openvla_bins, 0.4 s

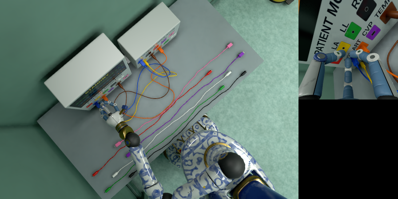R -238 24 1166, -63 -69 36, 20 31 93, 12, tips 0 -16 145, 11 6 144, -11 6 144. Base. Camera 1274, 0 -8 -100

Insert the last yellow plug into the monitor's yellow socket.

131 133 127 128 128 128 39 128 121 131 138 134 133 119 134 133 128 128 128
